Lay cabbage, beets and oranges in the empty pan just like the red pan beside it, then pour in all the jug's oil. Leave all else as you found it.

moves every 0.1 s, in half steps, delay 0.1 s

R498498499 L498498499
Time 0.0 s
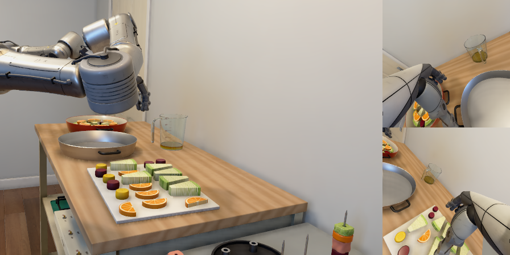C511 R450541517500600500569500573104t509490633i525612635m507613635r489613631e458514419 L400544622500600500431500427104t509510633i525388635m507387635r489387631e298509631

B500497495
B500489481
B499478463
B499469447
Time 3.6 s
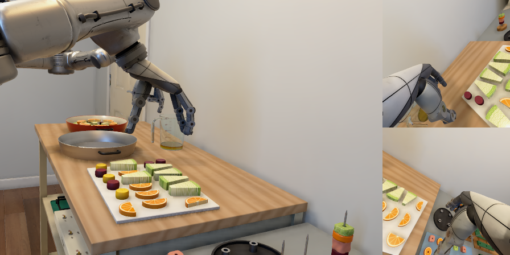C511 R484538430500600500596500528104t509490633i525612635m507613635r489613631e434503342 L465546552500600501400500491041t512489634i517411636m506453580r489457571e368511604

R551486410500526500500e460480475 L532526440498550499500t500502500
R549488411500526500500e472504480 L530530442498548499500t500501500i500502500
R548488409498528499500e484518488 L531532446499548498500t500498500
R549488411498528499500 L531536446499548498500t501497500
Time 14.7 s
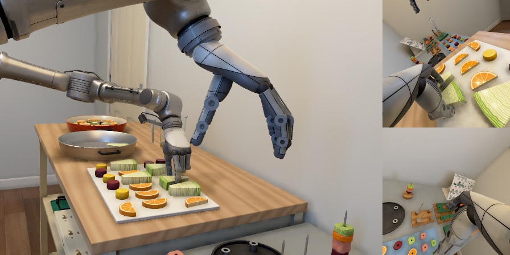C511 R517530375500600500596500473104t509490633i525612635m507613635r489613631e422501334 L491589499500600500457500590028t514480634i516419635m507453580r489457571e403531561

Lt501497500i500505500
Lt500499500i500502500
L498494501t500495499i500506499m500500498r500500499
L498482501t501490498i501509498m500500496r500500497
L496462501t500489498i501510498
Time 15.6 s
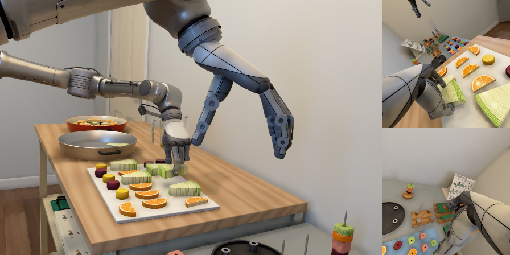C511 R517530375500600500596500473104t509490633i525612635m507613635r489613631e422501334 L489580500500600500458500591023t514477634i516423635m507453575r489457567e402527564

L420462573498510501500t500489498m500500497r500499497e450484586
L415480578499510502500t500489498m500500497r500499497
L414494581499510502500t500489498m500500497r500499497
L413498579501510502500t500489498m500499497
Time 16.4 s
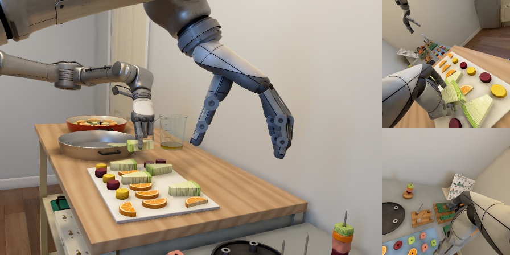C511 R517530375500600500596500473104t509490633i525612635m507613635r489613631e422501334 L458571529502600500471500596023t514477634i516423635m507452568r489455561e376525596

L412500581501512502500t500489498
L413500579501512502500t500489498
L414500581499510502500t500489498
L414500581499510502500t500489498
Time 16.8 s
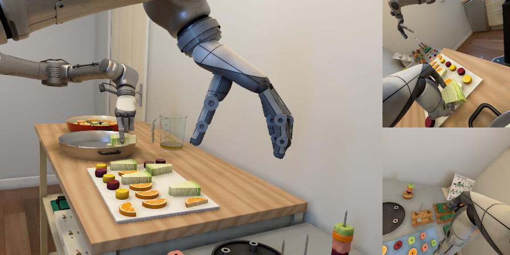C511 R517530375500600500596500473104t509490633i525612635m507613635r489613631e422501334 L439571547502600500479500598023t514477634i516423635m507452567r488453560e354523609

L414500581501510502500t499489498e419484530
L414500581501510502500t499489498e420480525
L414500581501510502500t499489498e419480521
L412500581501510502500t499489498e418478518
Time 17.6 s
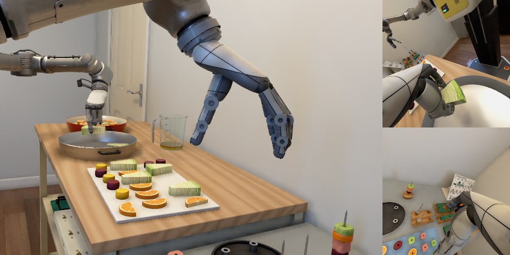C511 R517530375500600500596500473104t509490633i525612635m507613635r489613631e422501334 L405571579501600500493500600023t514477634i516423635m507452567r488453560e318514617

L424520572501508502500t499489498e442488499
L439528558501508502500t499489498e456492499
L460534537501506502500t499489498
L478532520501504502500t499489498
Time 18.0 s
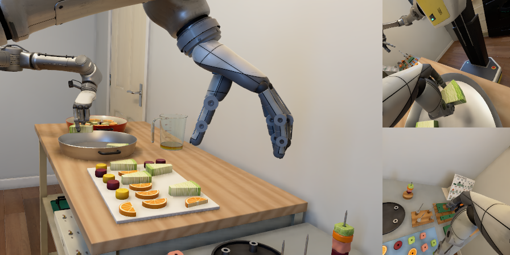C511 R517530375500600500596500473104t509490633i525612635m507613635r489613631e422502334 L392575591501600500498500600023t514477634i516423635m507452567r488453560e309512617

L489522507t499489498
Lt499489498
Lt499489498
Lt499489498
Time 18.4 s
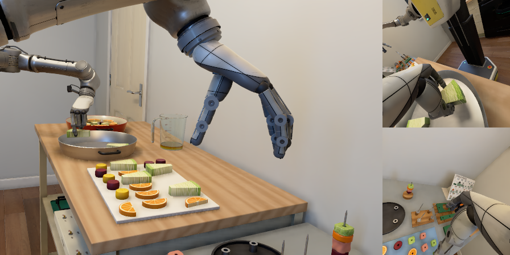C511 R517530375500600500596500473104t509490633i525612635m507613635r489613631e422502334 L389580594500600500500500600023t514477634i516423635m507452567r488453560e308513617

L498502501t499489498
L502524499t499489498
L506544498t499489498
L504552499t499489498
L502544499t499489498
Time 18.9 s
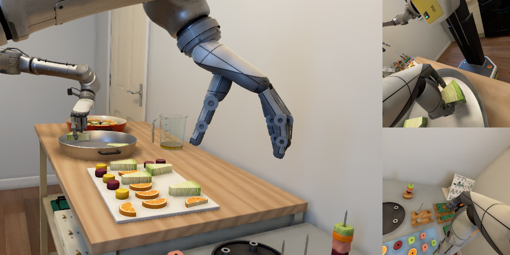C511 R517530375500600500596500473104t509490633i525612635m507613635r489613631e422502334 L390586594500600500500500600023t514477634i516423635m507452567r488453560e310517617

L498532501t499489498
L496520501t499492499i501508499
L498510501t499497500i500503500
Lt500501500i500499500
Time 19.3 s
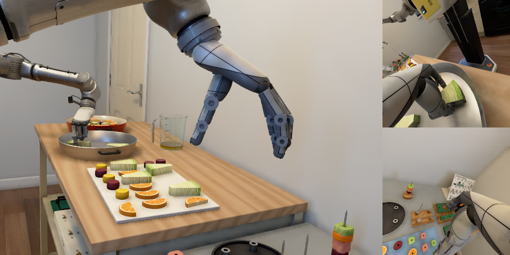C511 R517530375500600500596500473104t509490633i525612635m507613635r489613631e422502334 L390592594500600500500500600024t514477634i516423635m507452567r488453560e310520616

hold
L498496501t500501500i500499500
L498480501i500499500
L498462499t500502500i500498500
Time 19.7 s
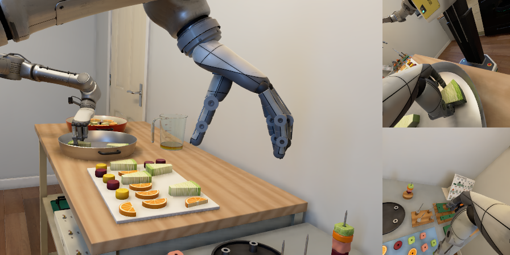C511 R517530375500600500596500473104t509490633i525612635m507613635r489613631e422502334 L390592594500600500500500600027t514479634i516421635m507452567r488453560e310520617

L502438493502496499500
L510420485500492500500t500501500m500501503r500501503
L532420463500488500500t500502500i500497500m500502507r500501505e521468503
L554436440498486501500i500497500m500502508r500501506
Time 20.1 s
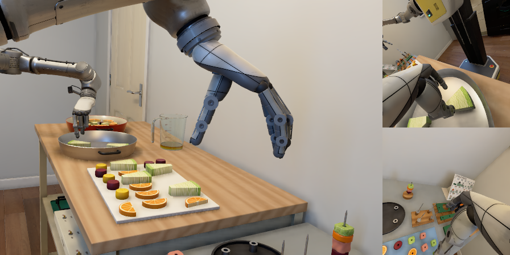C511 R517530375500600500596500473104t509490633i525612635m507613635r489613631e422502334 L393577591500600501495499600029t513481634i516419635m507453570r489454563e310513617

L571460425500486500500i500497500m500501508r500501506
L579480417499486498500t500501500m500499506r501501505
L579494415499484498500r501502504
L578498413498484499500m500499502
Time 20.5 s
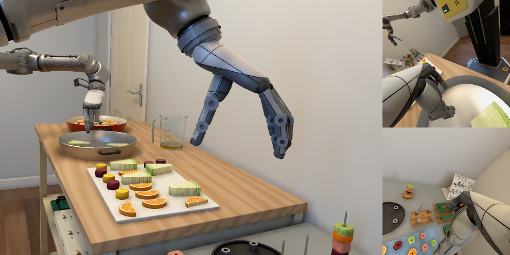C511 R517530375500600500596500473104t509490633i525612635m507613635r489613631e422502334 L407571577500600501486499599031t513482634i516416635m507453579r489455569e320515617

L578500413498484499500m500500501r500501502e586522488
L580500413499486498500
L581500414499486498500
L581502414499486498500
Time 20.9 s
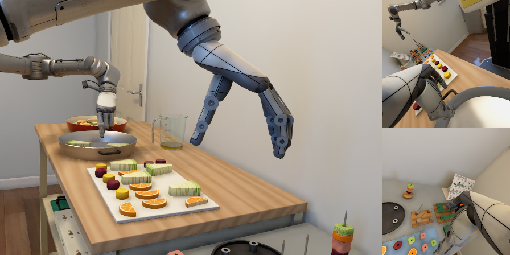C511 R517530375500600500596500473104t509490633i525612635m507613635r489613631e422502334 L424571559499600501476499597031t513482634i516416635m507453580r489457571e337519615

L579502415499484498500
L577504416499484496500
L571510423499486496500
L559518435499488498500
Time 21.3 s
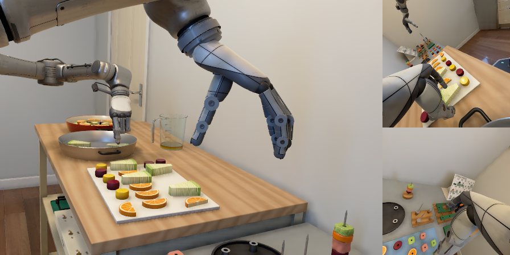C511 R517530375500600500596500473104t509490633i525612635m507613635r489613631e422502334 L441572541499600500465500594031t513482634i516416635m507453580r489457571e356523608

L540524456501492498500
L522528475501494498500e526516481
L508520492e510508491
hold
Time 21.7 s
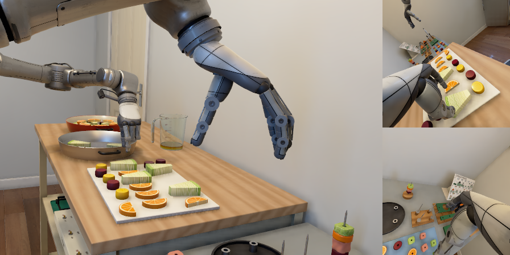C511 R517530375500600500596500473104t509490633i525612635m507613635r489613631e422501334 L449577533499600501460499592031t513482634i516416635m507453580r489457571e367527602

hold
L498498501499500498500
L498502501
L496520501
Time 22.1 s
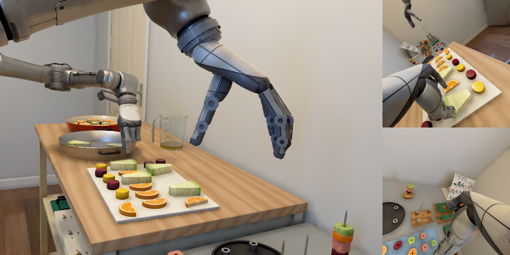C511 R517530375500600500596500473104t509490633i525612635m507613635r489613631e422502334 L449577533500600501460500592031t513482634i516416635m507453580r489457571e366527602

L494542502498500499500
L496552501
L498550501t500499500i500502500
L498538501t501496500i500505500
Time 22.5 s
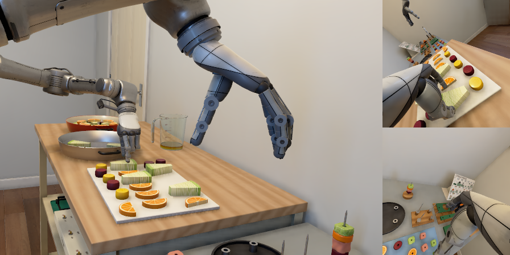C511 R517530375500600500596500473104t509490633i525612635m507613635r489613631e422502334 L449585533501600499460501592031t513482634i516416635m507453580r489457571e365532602

L496528501
L496514501t501496500i500505500
Lt500499500i500502500
L498500501t500495499i501506499m500500499r500500498
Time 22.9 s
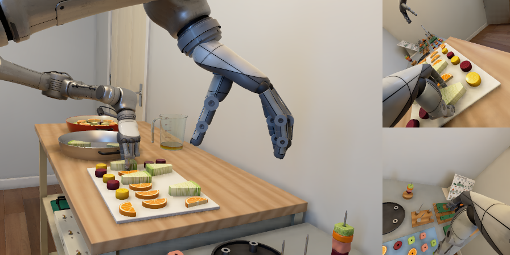C511 R517530375500600500596500473104t509490633i525612635m507613635r489613631e422502334 L449591533501600500460501592027t514479634i516420635m507453580r489457571e365536601

L498496501t500491498i501510498m500500496r500500497
L498482501t500490498i501511498r500500497
L497462503500498500500t501489498i501511498m500500497r500500497
L494436510500492500500t500489499m500500497r500500497
L489420521500486500500t500489499m500500497r500500497
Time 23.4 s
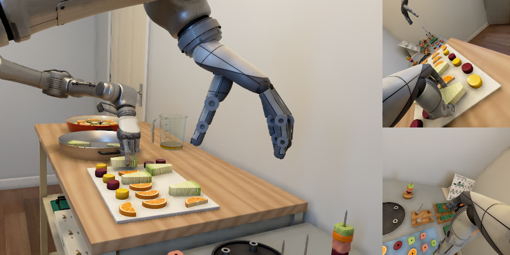C511 R517530375500600500596500473104t509490633i525612635m507613635r489613631e422502334 L448584534501600500458501591024t514478633i517422635m507453575r489457567e364532602

L478426551500482500500t500489498m500500497r500500497
L468440583500478500500t500490498m500500497r500499497e440456539
L462466605500478500500t500490498m500500497r500499497e422462541
L459484612498478501500t500490498i501511498m500500497r500499497
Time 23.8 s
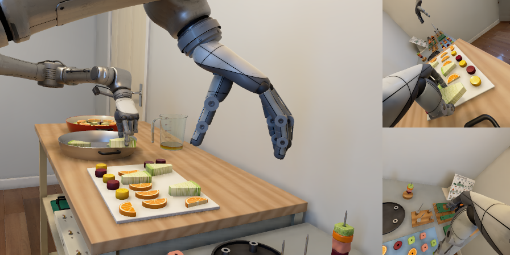C511 R517530375500600500596500473104t509490633i525612635m507613635r489613631e422502334 L444572546501600500447501585024t514477634i517422635m507453572r489456564e357525608

L459496612498478501500t500490498m500500497
L459498612500478500500t500490498m500499498r500499498
L459500612501478502500t500490498m500499498
L460500614501478502500t500490498m500499499r500498499
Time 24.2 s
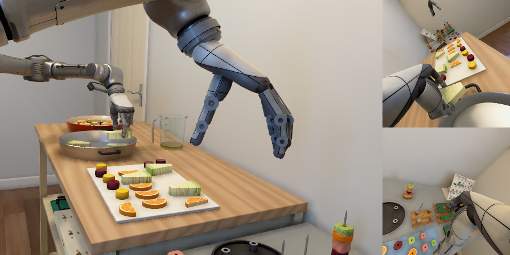C511 R517530375500600500596500473104t509490633i525612635m507613635r489613631e422502334 L435572571501600499433501574024t514478634i517422635m507452568r489455561e335520615

L459500612500478500500t500490498m500499499
L459500612502478499500t500489498e438480508
L459502612502476499500t500489498e448476506
L461506610501478502500t500489498
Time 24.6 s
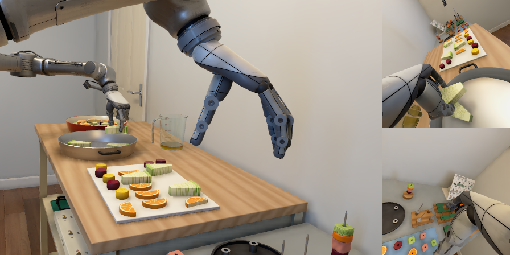C511 R517530375500600500596500473104t509490633i525612635m507613635r489613631e422502334 L428572592501600500423501564025t514478634i517422635m507451567r489453560e324517617

L464516598501480502500t500490498
L470526580500482500500t500489498
L480534551500486500500t500489498
L488534526502490499500t500489498
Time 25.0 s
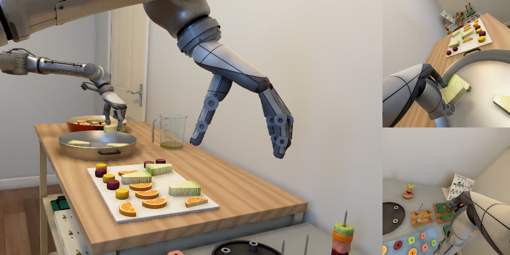C511 R517530375500600500596500473104t509490633i525612635m507613635r489613631e422502334 L422576610501600499415501553025t514478634i517422635m507451567r489453560e316515617

L494522510t500490498
Lt500490498
L498498499500500500500t500489498
Lt500489498
L498500499t500489498
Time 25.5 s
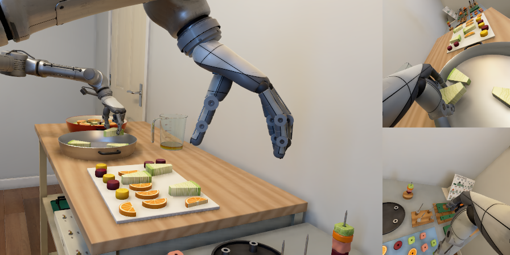C511 R517530375500600500596500473104t509490633i525612635m507613635r489613631e422502334 L421580613501600500413501550025t514478634i517422635m507451567r489453560e314517617

L499520496t500490498
L497542495501500502500t500490498
L497550495t500489498
L498542499t500489498
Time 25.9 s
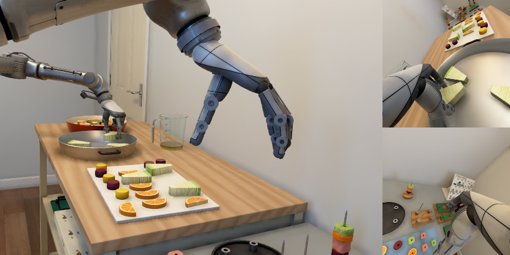C511 R517530375500600500596500473104t509490633i525612635m507613635r489613631e422502334 L421587612500600500413500550025t514478634i517422635m507451567r489453560e315520617

L498530499t500489498
L496518501t500492499i501508499
L498508501t500497500i500503500
L498504501t500501500i500499500
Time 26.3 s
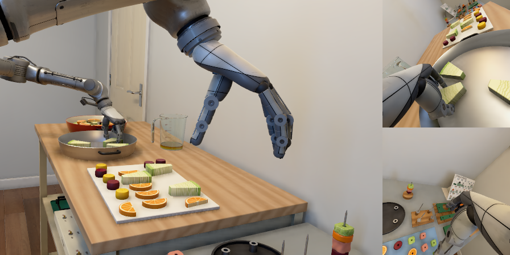C511 R517530375500600500596500473104t509490633i525612635m507613635r489613631e422502334 L421592612500600500413500550026t514478634i517422635m507451567r489453560e316523616

L498500499
L498494499t500501500i500499500
L498482501
L500464500t500501500i500499500e501478502
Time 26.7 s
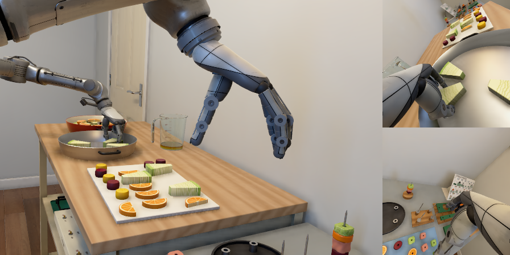C511 R517530375500600500596500473104t509490633i525612635m507613635r489613631e422502334 L421591612500600500413500550028t514480634i517420635m507451567r489453560e315522617

L501440496498506501500
L507422486497512503500m500500501
L523422463495516503500t500502500i500497500m500501506r500502505
L540434440493516504500r500503507
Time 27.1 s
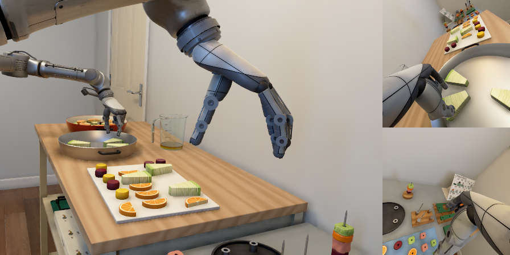C511 R517530375500600500596500473104t509490633i525612635m507613635r489613631e422502334 L422579610499600499416500555029t514481634i517419635m507451568r489453560e316518617

L552458422493516506500i500497500m500500506r500502508
L557476412493516506500m500500506r500501506
L560490407493518504500m500500506e586514488
L560496407495518503500m500501505r500500502e589514483
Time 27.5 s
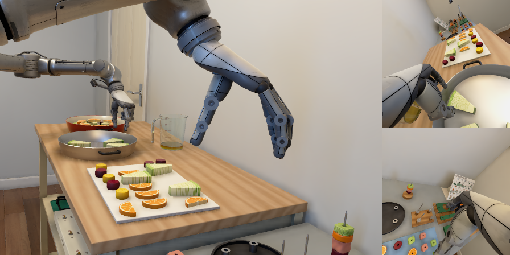C511 R517530375500600500596500473104t509490633i525612635m507613635r489613631e422501334 L433571593495600494423499564032t513482634i516416635m507452576r489456569e329518616

L560498407495516503500r500500501e591516478
L558500408495516505500r500500501e590520472
L559500410495516503500e593518467
L561498409495518503500e595516460
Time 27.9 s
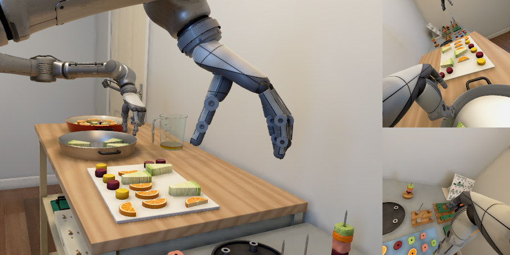C511 R517530375500600500596500473104t509490633i525612635m507613635r489613631e422501334 L448571572490599491433499574032t513482634i516416635m507453580r489456571e351521610

L560498407495516505500e597512454
L560498407495516505500e598508447
L558498408495516503500e596508441
L558498408495518503500e594506434
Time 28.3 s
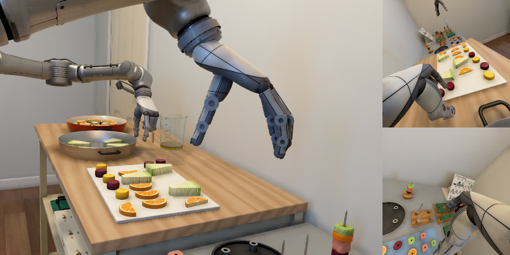C511 R517530375500600500596500473104t509490633i525612635m507613635r489613631e422502334 L459571555485598490441499581032t513482634i516416635m507453580r489456571e366523603

L559498410495516505500
L559504410497516505500
L553510418497514505500
L544514431497514503500
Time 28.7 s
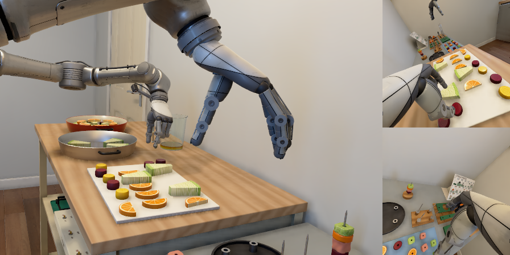C511 R517530375500600500596500473104t509490633i525612635m507613635r489613631e422501334 L473573535478597489452500588032t513482634i516416635m507453580r489456571e389524584

L527522454499510502500
L514524474500506500500
L504516491
hold
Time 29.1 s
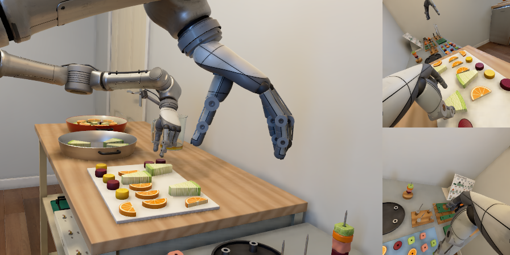C511 R517530375500600500596500473104t509490633i525612635m507613635r489613631e422501334 L477577528476597489457500590032t513482634i516416635m507453580r489456571e395526576

hold
L498498501500500500500
L498498501
hold
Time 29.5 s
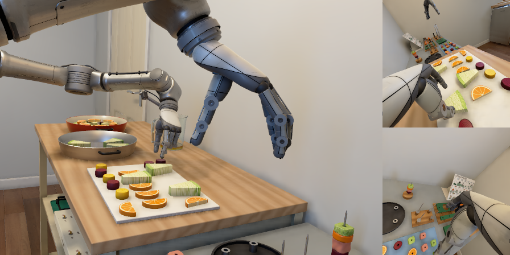C511 R517530375500600500596500473104t509490633i525612635m507613635r489613631e422501334 L477577528476597489457500590032t513482634i516416635m507453580r489456571e396526575

L496500501
L494520502
L494540502498502499500
L496552501e504524484
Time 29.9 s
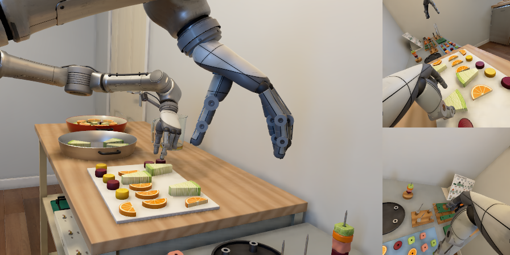C511 R517530375500600500596500473104t509490633i525612635m507613635r489613631e422501334 L477581528477597489457500590032t513482634i516416635m507453580r489456571e395529575

L498550501t500499500i500501500
L496538501t501496500i500505500
L496526501
L496512501t501496500i500505500
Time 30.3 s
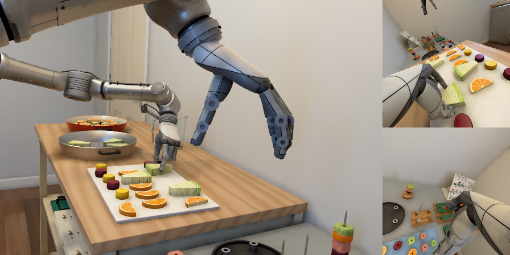C511 R517530375500600500596500473104t509490633i525612635m507613635r489613631e422502334 L477589528477596488458501591028t514480634i516419635m507453580r489456571e395532574

L496506501t501497500i500501500
Lt500498500i500503500
L496496501t500494499i500507499m500500497r500500498
L496480501t500490498i501512498r500500497
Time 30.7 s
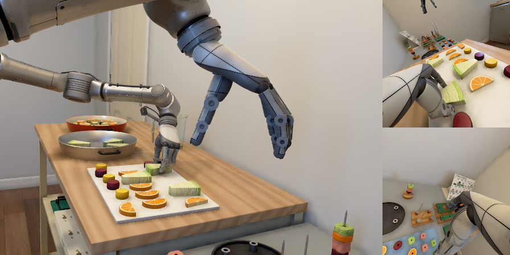C511 R517530375500600500596500473104t509490633i525612635m507613635r489613631e422502334 L477591528477597488458501591026t514479634i516420635m507453580r489456571e395533573

L496462501502498499500t500490498i501510498m500500496r500500497
L491438504500494500500t500489498i501512498m500500497r500500497
L480424511500488500500t500489498m500500497r500500497
L454424529500484500500t500489498m500500497r500500497e454466568
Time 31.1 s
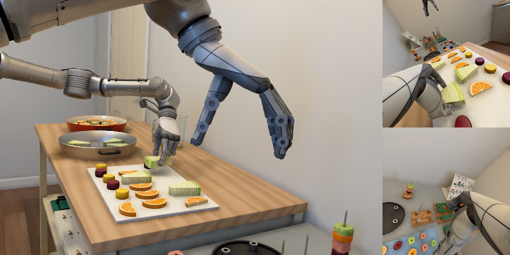C511 R517530375500600500596500473104t509490633i525612635m507613635r489613631e422502334 L476580529477597488454500589023t514477634i516423635m507453575r489456567e393528579

L427438544500482500500t500489498m500500497r500500497e430472587
L410462557498482501500t500489498m500500497r500499497e411484592
L402482561498482501500t500489498m500500497r500499497e404496583
L401496563498480501500t500489498m500500497r500499497e396498577
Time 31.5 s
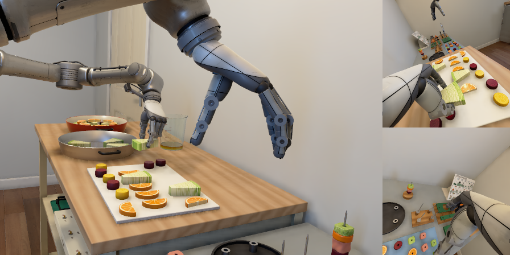C511 R517530375500600500596500473104t509490633i525612635m507613635r489613631e422502334 L462572537479597486444500583023t514477634i516423635m507453572r489456563e380524593

L401498563499480502500t500489498m500499497r500499498
L398500562499482502500t500489498
L400500562499482502500t500489498m500499498r500498499
L401502563498482501500t500489498
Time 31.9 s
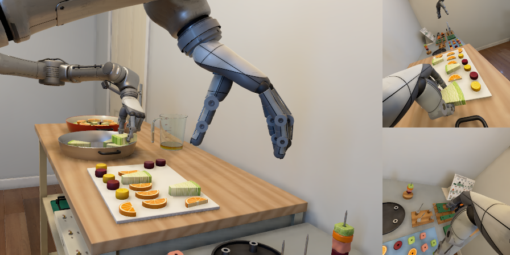C511 R517530375500600500596500473104t509490633i525612635m507613635r489613631e422502334 L440571551482597483432501573024t514477634i516423635m507452568r489454561e351523610

L399502564498482501500t500489498
L401500563501482502500t500489498e383470529
L401500563501482502500t500489498i502510498e385462520
L403502563499482502500t500489498
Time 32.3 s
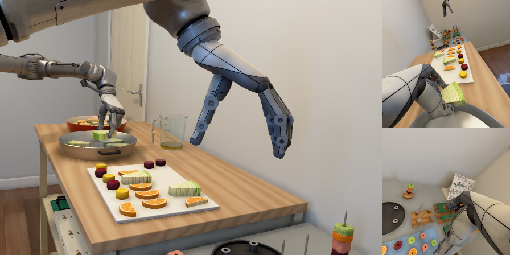C511 R517530375500600500596500473104t509490633i525612635m507613635r489613631e422502334 L420571564485597480423501564024t514477634i516423635m507452567r489453560e326517617

L404508560499482502500t499489498
L415518554500482500500t499489498
L429528544500484500500t499489498
L454534529499490502500t499489498
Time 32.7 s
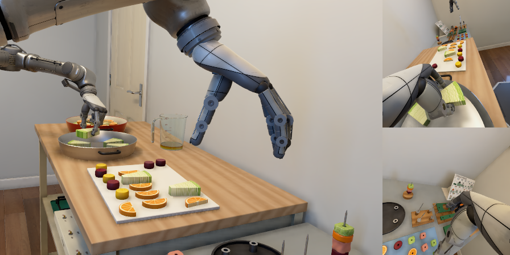C511 R517530375500600500596500473104t509490633i525612635m507613635r489613631e422502334 L405574573487597478416501554024t514477634i517423635m507452567r489453560e309511617

L475534515499494502500t499489498
L491522504t499489498
Lt499489498
L498498499502500499500t499489498
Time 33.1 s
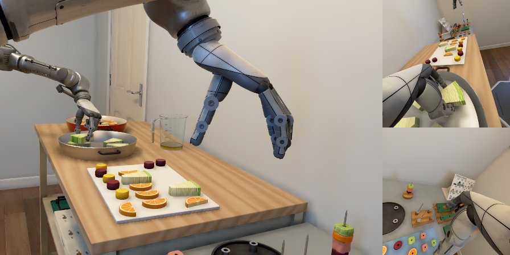C511 R517530375500600500596500473104t509490633i525612635m507613635r489613631e422502334 L400580576487596477414500551024t514477634i517423635m507452567r489453560e302511616

Lt499489498
Lt499489498
Lt499489498
Lt499489498
Lt499489498
L501500502t499489498
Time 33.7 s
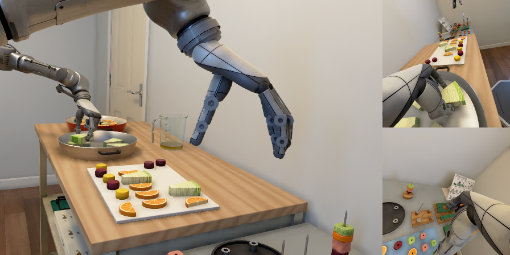C511 R517530375500600500596500473104t509490633i525612635m507613635r489613631e422502334 L400580576487597478414500551024t514477634i517423635m507452567r489453560e302511616

Lt499489498
Lt499489498
Lt499489498
Lt499489498
L496510499t499489498
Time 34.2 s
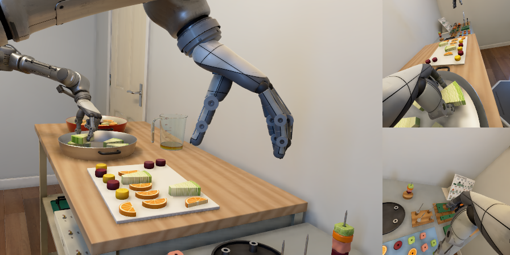C511 R517530375500600500596500473104t509490633i525612635m507613635r489613631e422502334 L400580577487597478414500551024t514477634i517423635m507452567r489453560e302511616

L496532501500498500500t499489498
L498548501t499489498
L498548501t499489498
L498538501t499489498
